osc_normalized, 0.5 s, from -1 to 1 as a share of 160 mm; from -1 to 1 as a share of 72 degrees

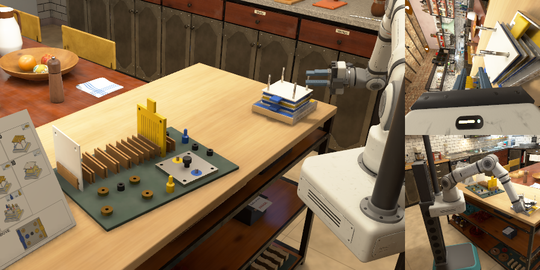R 645 -146 149, 51 85 -11, 12 -20 -97, 28. Base. Camera -692 854 775, 80 -36 -48, -38 -92 5

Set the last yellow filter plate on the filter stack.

[0.018, 0.667, 0.214, -0.170, -0.135, -0.054, 0.49, 0.000, 0.000, 0.000]
